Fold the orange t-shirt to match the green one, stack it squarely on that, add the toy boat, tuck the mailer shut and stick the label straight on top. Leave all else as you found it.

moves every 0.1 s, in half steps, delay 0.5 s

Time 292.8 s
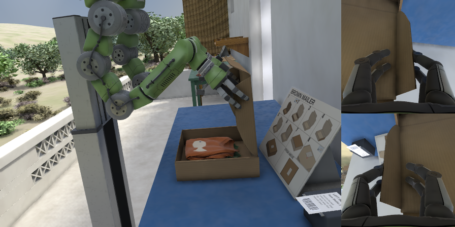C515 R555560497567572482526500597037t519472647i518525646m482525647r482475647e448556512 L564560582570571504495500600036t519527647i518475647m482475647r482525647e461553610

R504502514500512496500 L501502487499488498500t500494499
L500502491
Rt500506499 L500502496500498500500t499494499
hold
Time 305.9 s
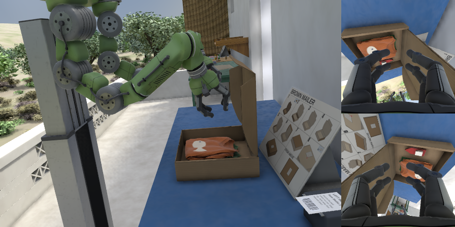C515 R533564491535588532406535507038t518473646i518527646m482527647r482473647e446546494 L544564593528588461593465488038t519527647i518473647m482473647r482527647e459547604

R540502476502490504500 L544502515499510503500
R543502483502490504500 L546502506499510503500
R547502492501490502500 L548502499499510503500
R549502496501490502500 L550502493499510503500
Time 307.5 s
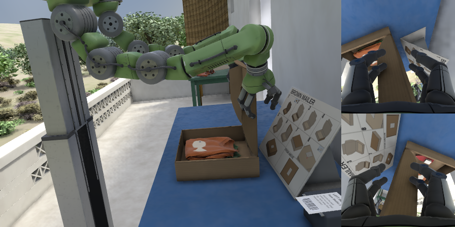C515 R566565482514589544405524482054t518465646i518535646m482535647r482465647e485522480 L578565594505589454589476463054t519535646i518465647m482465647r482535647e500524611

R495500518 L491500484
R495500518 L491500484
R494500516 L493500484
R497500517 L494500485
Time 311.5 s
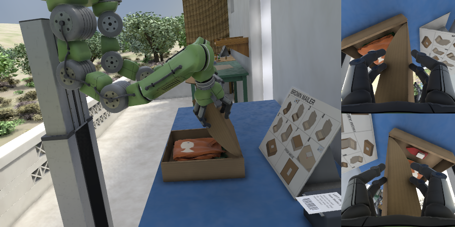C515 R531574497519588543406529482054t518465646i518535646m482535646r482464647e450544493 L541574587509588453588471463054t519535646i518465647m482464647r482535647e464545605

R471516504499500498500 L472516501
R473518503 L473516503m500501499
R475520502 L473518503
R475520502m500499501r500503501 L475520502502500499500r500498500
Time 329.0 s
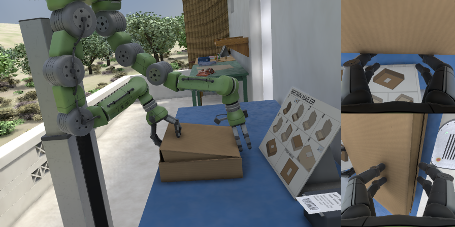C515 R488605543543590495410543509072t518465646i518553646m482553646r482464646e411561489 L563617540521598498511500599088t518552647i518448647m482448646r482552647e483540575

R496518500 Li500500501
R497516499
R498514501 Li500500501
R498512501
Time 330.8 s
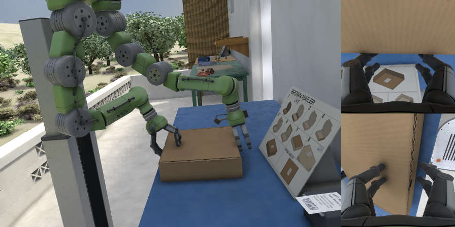C515 R487615543544590495411544509072t518465646i518553646m482553646r482462647e410561488 L563617540521598498511500599087t518552647i518449646m482448646r482552647e483540575

hold
R498502501t500502500i500497500m500496500 L500500500t500497500i500504500m500503500r500498500
R498496501t500507500i500491500m500490500r500508500 L504492500t500495500m500505500r500496500
R498488501t500511501i500488500m500487501r500512500 L507480501i500505500m500505500
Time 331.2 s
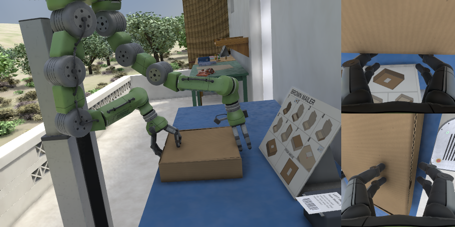C515 R487616543544590495411544509072t518465646i518553647m482553646r482463646e410561488 L563617540521598498511500599087t518552647i518449646m482448646r482552647e483540575

R497474499t500510501i500488500m500487501r500512500 L504462505500508500500i500505500m500505500r500495500
R497462499t500504500i500488500m500488500r500505500 L499448507501514502500t500498500i500505500m500505500r500495500
R497456499t500502500i500501500m500501500r500504500 L498442510503518501500i500505500m500505500r500495500
R497456499t500506498i500492499m500493499r500508498 L496444511503520503500t500498500i500505500m500505500r500495500
R499464494t500508498i500491499m500493499r500509498 L487458521503526503500t500497500i500505500m500505500r500495500
R503472492t500507498i500489498m500490498r500509497 L480470529504530505500t500496500i500505500m500505500r500495500
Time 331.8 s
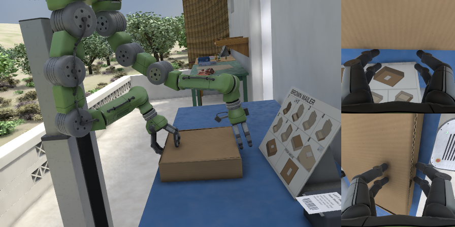C515 R487614543543590495410543509055t518473646i518544646m482544647r482471647e410561488 L565614540521598498512500599080t518547647i518452646m482452646r482549647e484539575

R502476490t500496501i500499500m500499500r500497501 L476480535504532505500t500495500i500505500m500505500r500495500
R502476490t500494502i500497501m500497501 L478478534504534505500t500495500i500505500m500505500r500495500
R504478489i500497501m500497501 L476480535504534505500t500495500i500505500m500505500r500495500e485514520
R506476489i500496501r500497501 L476478535504534505500t500495500i500505500m500505500r500495500e487512519
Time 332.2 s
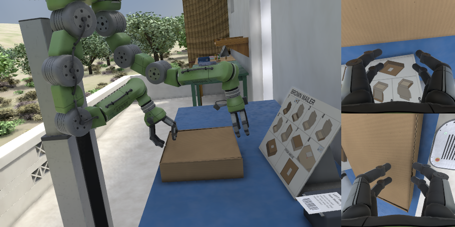C515 R486604543543590496410543509042t518479646i518537646m482537646r482479646e410560488 L564602542519598497525498597072t518546647i518458646m482458646r482543647e483538576

R504476489i500496500m500495500 L476480535504534505500t500495500i500505500m500505500r500495500e488510518
R504476489i500496500m500495500 L478478534504534505500t500495500i500505500m500505500r500495500
R504478489i500495500m500495500 L476482535504532505500t500495500i500505500m500505500r500495500
R503476488t500509497i500488497m500489497r500513496 L476480535504532505500t500495500i500505500m500505500r500495500
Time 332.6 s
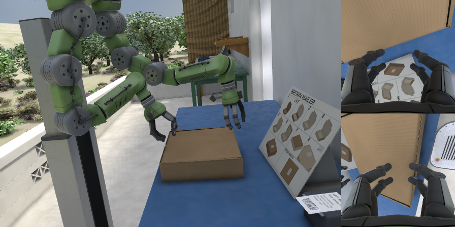C515 R487599540543590495410543509037t518478646i518531646m482531646r482479646e410560488 L559597549515599496548496587060t518540647i518463646m482463646r482537647e479541581

R505478487t500499500i500498500m500498500r500499500 L473486534504534505500t500495500i500505500m500505500r500495500
R508482483t500498501r500498501 L471492533504534505500t500495500i500505500m500505500r500494500
R510484483 L469494534504532505500t500495500i500505500m500505500r500494500
R508482483m500502501 L469494534504532505500t500495500i500505500m500505500r500494500
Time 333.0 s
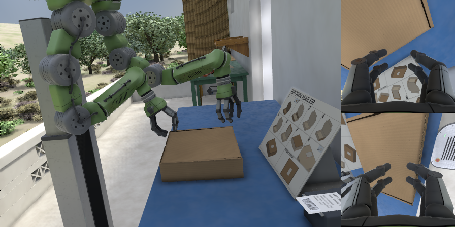C515 R489593538543590495410543509033t518477647i518526646m482525646r482477646e409559489 L554592556512599495569496573049t518534647i518469647m482469646r482532647e476543584

R508482483 L469496534505534506500t500495500i500505500m500505500r500494500
R510484483 L471494533504534505500t500495500i500505500m500505500r500494500
R510484483 L471496533504534505500t500495500i500505500m500505500r500494500
R508484483 L471494533504534505500t500495500i500505500m500505500r500494500
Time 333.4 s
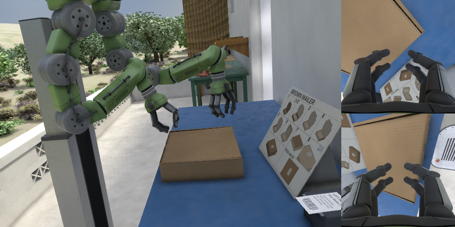C515 R490589535543590495410543509028t518478647i518522646m482521646r482479646e409559490 L549589564508600496584496554037t518527647i518475647m482475646r482525647e473544588

R508482483 L469496534504532505500t500495500i500505500m500505500r500494500
R509482485 L470494531504530505500t500495500i500505500m500505500r500494500
R504490489 L480498520503520503500t500495500i500505500m500505500
Lt500495500i500505500m500505500
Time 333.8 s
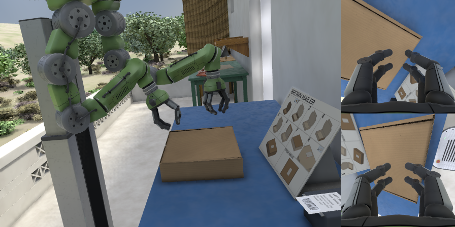C515 R493585531543590495410543509030t518477647i518523646m482523647r482478647e409558491 L543588571504600497595497531025t518521647i518480647m482481646r482519647e469545591

R500502500 Lt500495498i500507497m500507497r500492496
Lt500485493i500521490m500521490r500478489
Lt500497499i500504499m500504499r500496499
Lt500494498i500509497m500511496r500490496
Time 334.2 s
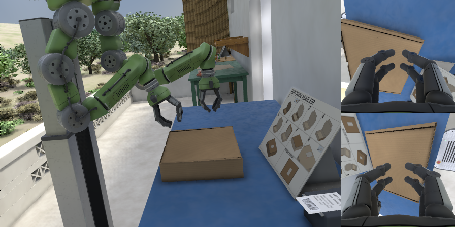C515 R494581528543590495410543509030t518477647i518523646m482523647r482478647e409558493 L536586578501600500600499508013t518515647i518486647m482486647r482512647e465546593

R499502498 Lt500501501i500499501m500501500r500499500
R506500495497500497500 Lt500503501i500495502m500496501r500505501
R516498486493500494500
R530496478491500491500 Lt500501501r500504501
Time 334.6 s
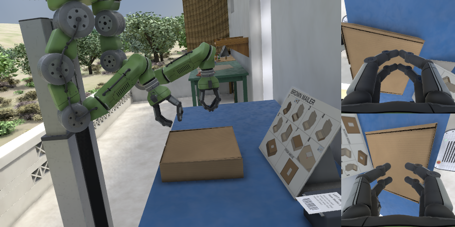C515 R494581528543590495410543509030t518477647i518523646m482523647r482478647e409558493 L536586578500600500600500507000t518507644i518495643m482493644r482505644e464546593

R540494467485500487500 Lm500499501
R550490456479500483500
R561486445475500478500
R567480435470498476500 Lm500501500
R572472426465498476500
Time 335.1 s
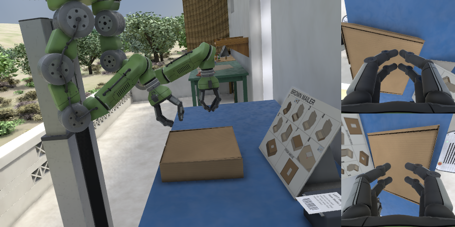C515 R496580526545589493411545508030t518477647i518523646m482523647r482478647e409558494 L536586578500600500600500507002t518510646i518492646m482491646r482509646e464546593

R577464418458498475500e513500514
R578456410453498473500e512496512
R576448405447496475500
R572440402442496478500
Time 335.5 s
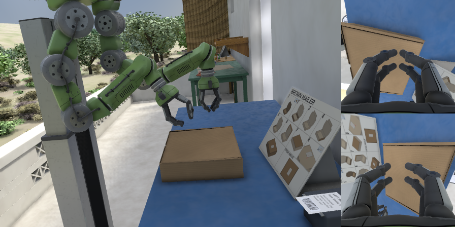C515 R507578517555582482417556501030t518477647i518523646m482523647r482478647e411559496 L536586578500600500600500507004t518510647i518490646m482489647r482510646e464546593

R572432400437494477500
R566428403433492482500
R560428408430492485500
R554428415425492489500
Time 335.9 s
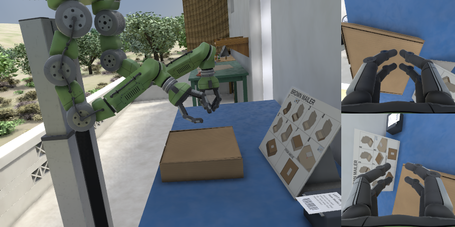C515 R524570499568563462428567482030t518477647i518523646m482523647r482478647e414559499 L536586578500600500600500507004t518510647i518490646m482490647r482510646e464546593

R549432423423490495500
R547440433423488499500
R542450442424486505500
R538464448423486510500
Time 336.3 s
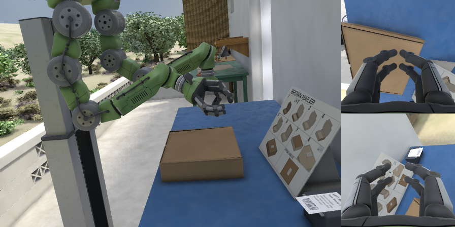C515 R539555477577532444438561450030t518477647i518523646m482523647r482478647e419560501 L536586578500600500600500507004t518510647i518490646m482490647r482510646e464546593

R534480454423484514500
R528492459426484520500
R520496461426484522500
R511502460425486524500e518472481
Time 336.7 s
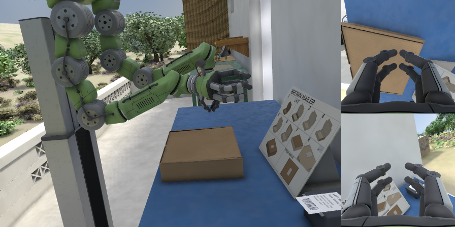C515 R551540461582498442445527421030t518477647i518523646m482523647r482478647e425560502 L536586578500600500600500507004t518510647i518490646m482490647r482510646e464546593

R502514460427486528500
R498534457429486536500
R490546454436486537500
R482558453445484538500
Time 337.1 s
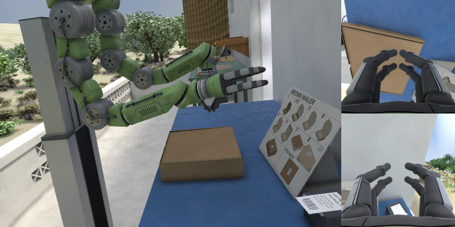C515 R559534451589480458454475415030t518477647i518523646m482523647r482478647e431559499 L536586578500600500600500507004t518510647i518490646m482490647r482510646e464546593

R473564453449484538500e510484474 Le500502500
R464568455455486537500
R459566457462488537500
R455566457468488536500
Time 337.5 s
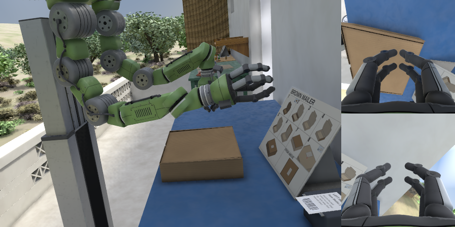C515 R561536443596482479473427437030t518477647i518523646m482523647r482478647e434555495 L536586578500600500600500507004t518510647i518490646m482490647r482510646e464546593

R453562459472488535500
R453556464477490532500
R454548470484492527500
R459538477487492521500
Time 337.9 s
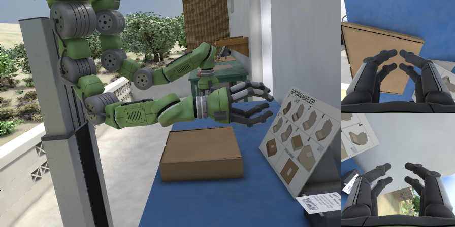C515 R556550433600504492501405468030t518477647i518523646m482523647r482478647e436552490 L536586578500600500600500507004t518510647i518490646m482490647r482510646e464546593

R469530483490494517500
R477522488492496512500
R486512493496498506500
R492504497499500503500
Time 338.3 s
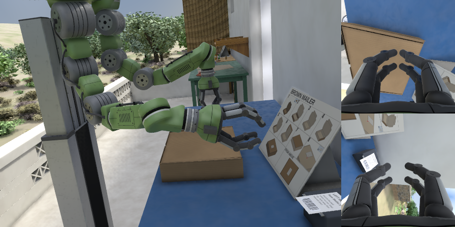C515 R546564425596527497527404490030t518477647i518523646m482523647r482478647e436551485 L536586578500600500600500507004t518510647i518490646m482490647r482510646e464546593

hold
hold
hold
hold
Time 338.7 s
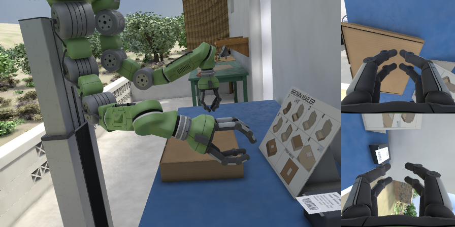C515 R539571421592539499539408499030t518477647i518523646m482523647r482478647e436551483 L536586578500600500600500507004t518510647i518490646m482490647r482510646e464546593

R500502500
R498506501 L498500501
R499510503e500502500 Le504506500
R498516501e500508500 Le504508500
R498522501e501514497 Le504506500
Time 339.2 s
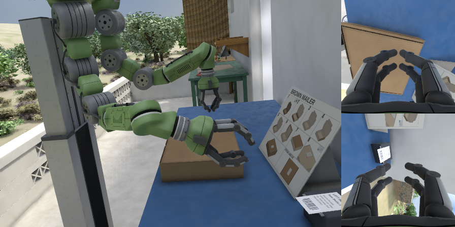C515 R538571420591541499541409499030t518477647i518523646m482523647r482478647e436551483 L536586578500600500600500507004t518510647i518490646m482490647r482510646e464546593

R498522501e500514500 L498500501e504504500
R498516501e500510500 Le504504500
R498508501e502508499 Le504502498
R498506501e501506497 Le503502501
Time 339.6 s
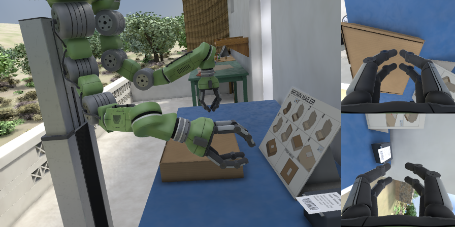C515 R538573420591541499541409499030t518477647i518523646m482523647r482478647e436551483 L536586578500600500600500507004t518510647i518490646m482490647r482510646e464547593

R498506501e500506500 Le503502501
R498506501e500514500
R498512501e500520500
R498518501e500520500
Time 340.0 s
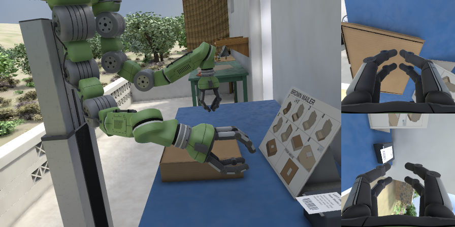C515 R538577420591541499541409499030t518477647i518523646m482523647r482478647e436553483 L536586578500600500600500507004t518510647i518490646m482490647r482510646e465548593

R498514501e500514500
R498508501e500510500
R498506501e500508500
R498510501e500508500
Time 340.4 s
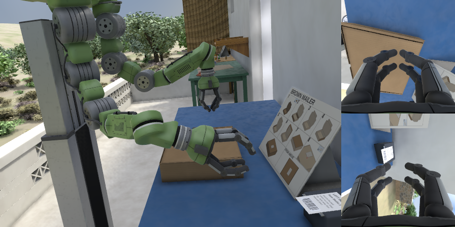C515 R538578420591541499541409499030t518477647i518523646m482523647r482478647e436555483 L536586578500600500600500508004t518510647i518490646m482490647r482510646e465549593

hold
hold
hold
R497502503
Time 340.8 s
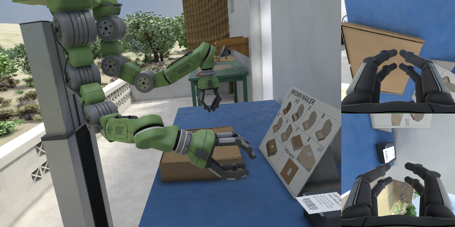C515 R538581420591540499540409499030t518477647i518523646m482523647r482478647e436558483 L536586578500600500600500507004t518510647i518490646m482490647r482510646e465550593

hold
R498502501
hold
hold
hold
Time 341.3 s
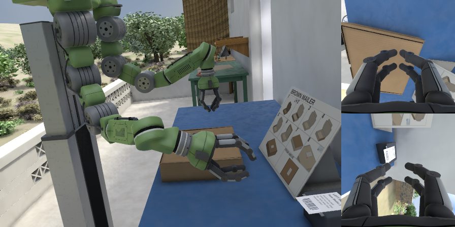C515 R538581420591540499540409499030t518477647i518523646m482523647r482478647e436559483 L536586578500600500600500507004t518510647i518490646m482490647r482510646e465550593

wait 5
R498504501 L498504501
R498514501e500514500 L498516501e500514500
R498530501e500532500 L498532501e500530500
R498546501e500542500 L498546501e500544500
R498554501e500544500 L498554501e500550500
R498554501e500546500 L498554501e500550500
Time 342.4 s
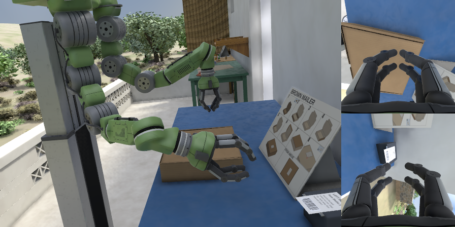C515 R538582420591541499541409499030t518477647i518523646m482523647r482478647e436560483 L536586578500600500600500507004t518510647i518490646m482490647r482510646e465550593

R498548501e500548500 L498548501e500546500
R498538501e500546500 L498538501e502542499
R498526501e500536500 L498528501e502532499
hold
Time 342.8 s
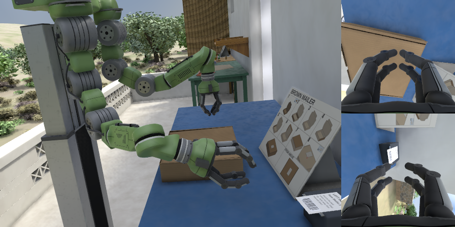C515 R538588420591541499541409499030t518477647i518523646m482523647r482478647e436565483 L536592578500600500600500508004t518510647i518490646m482490647r482510646e465556593

hold
hold
hold
hold
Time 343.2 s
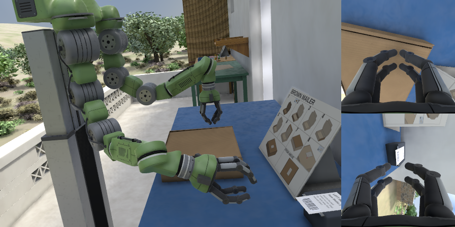C515 R538598420591541499541409499030t518477647i518523646m482523647r482478647e436575483 L536602578500600500600500508004t518510647i518490646m482490647r482510646e465566593

R511508500501500497500
R523518498499498494500
R538528496500496489500
R549534496501496487500
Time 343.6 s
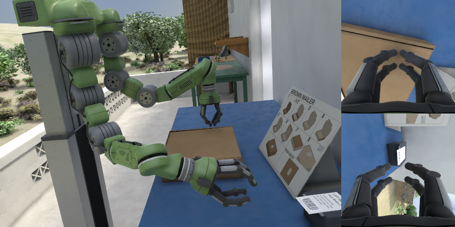C515 R538599420591541499540409499030t518477647i518523646m482523647r482478647e436577483 L536604578500600500600500507004t518510647i518490646m482490647r482510646e465567593

R553536496501496487500
R553538496498498486500
R553538496498498486500
R551538497501496487500
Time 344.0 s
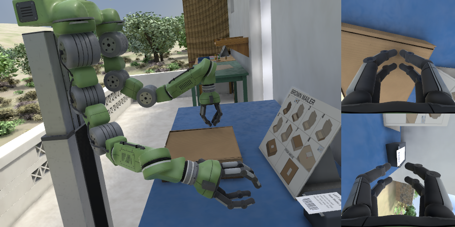C515 R542602420593538500538407500030t518477647i518523646m482523647r482478647e437577482 L536604578500600500600500507004t518510647i518490646m482490647r482510646e465567593

R542530497501496488500
R530522498499498492500
R514512498498500496500
hold
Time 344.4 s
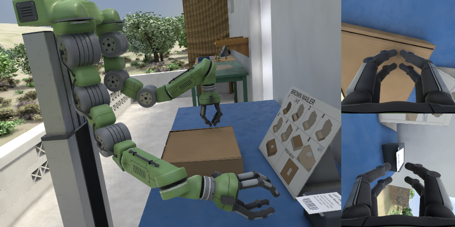C515 R553609419596528502528404501030t518477647i518523646m482523647r482478647e444576476 L536604578500600500600500507004t518510647i518490646m482490647r482510646e465567593

hold
hold
R507500501t500504500i500498501m500497500r500503500
R517502503t500505500i500496501m500495500r500504500
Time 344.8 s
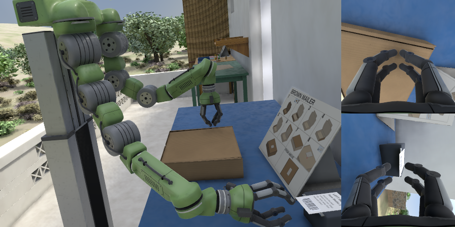C515 R562614418598521505521402501030t518477647i518523646m482523647r482478647e452573468 L536604578500600500600500507004t518510647i518490646m482490647r482510646e465567593

R528502503t500502500i500499500m500498500r500502500
R534502502t500507498i500490497m500490497r500510497
R538502503t500501500i500498500m500499500r500502500
R537502503i500499500
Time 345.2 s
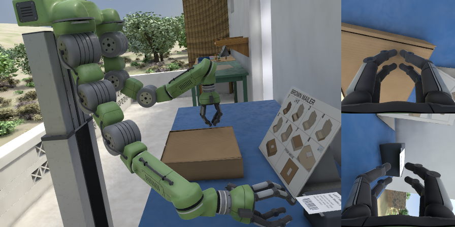C515 R562615418598521504521402501030t518477647i518523646m482523647r482478647e453573468 L536604578500600500600500507004t518510647i518490646m482490647r482510646e465567593

R529502502m500503501r500497501
R521502502t500499500
hold
hold
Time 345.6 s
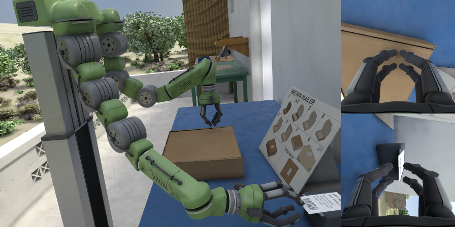C515 R569615418598521504520402501017t518484646i518517646m482516646r482484646e458570465 L536604578500600500600500507004t518510647i518490646m482490647r482510646e465567593

R498500501
hold
Rt500503500i500498500m500498500r500503500
Rt500505500i500495500m500495500r500505500
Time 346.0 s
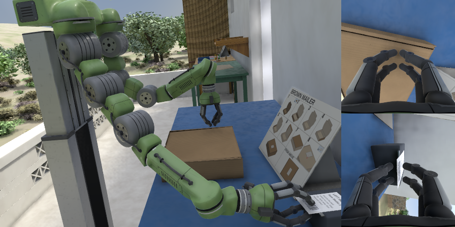C515 R575615418598521504521402501020t518482647i518518646m482518646r482482647e465564462 L536604578500600500600500507004t518510647i518490646m482490647r482510646e465568593

Rt500505500
Rt500505500i500495500m500495500r500505500
Rt500505500i500495500m500495500r500505500
Rt500505500i500495500m500495500r500505500
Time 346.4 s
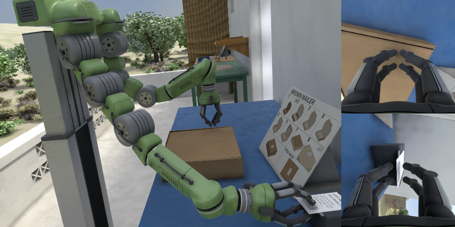C515 R575615418598521504521402501020t518482647i518518646m482518646r482482647e465564461 L536604578500600500600500507004t518510647i518490646m482490647r482510646e465567593

Rt500505500i500495500m500495500r500505500
Rt500505500i500495500m500495500r500505500
Ri500495500m500495500r500505500
Rt500503498i500495498m500495498r500504498
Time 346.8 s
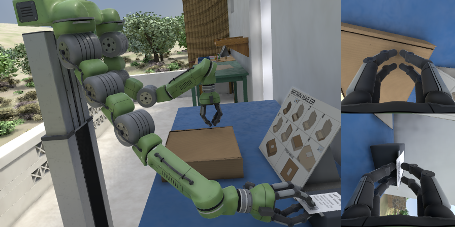C515 R575615418598521504521402501010t518488647i518513646m482514647r482487647e465564461 L536604578500600500600500507004t518510647i518490646m482490647r482510646e465567593

Rt500508495i500488494m500488494r500511494
Rt500513492i500481489m500482489r500518489
Rt500514493m500482490
Rr500516491
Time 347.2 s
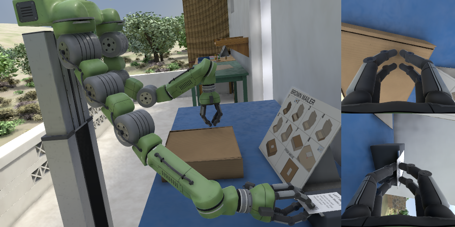C515 R575615418598521504521402501000t518494647i518508647m482508647r482493647e465564461 L536604578500600500600500507004t518510647i518490646m482490647r482510646e465567593

Rt500512494i500483491m500483491
hold
hold
R496498502501500502500
